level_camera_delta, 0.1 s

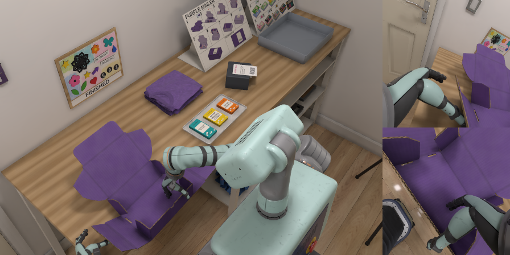R -44 1135 724, 46 85 -24, -75 52 41, 81, tips 13 -6 103, 17 88 105, 3 89 105. L -297 1101 551, 40 41 82, 91 -17 -37, 81, tips 12 11 102, 18 -88 105, 3 -90 105. Base. Camera 1974, 0 73 68, 100 0 0

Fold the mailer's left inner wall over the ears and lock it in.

R501508499498500498500t500500500i500501500m503524493 L492503531500504491500t503498500i500499500m500500500 B500500500
